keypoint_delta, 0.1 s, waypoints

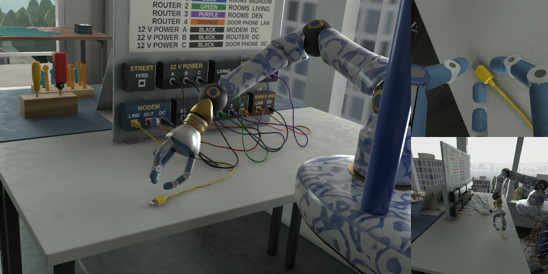R -78 464 1039, -47 70 -54, 45 72 54, 29, tips 0 -22 146, 20 11 146, -20 12 147. Base. Camera 1315, 2 32 95, 100 -7 0

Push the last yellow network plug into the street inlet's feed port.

R505505492496498500500504504t500500499i500500500 B500500500
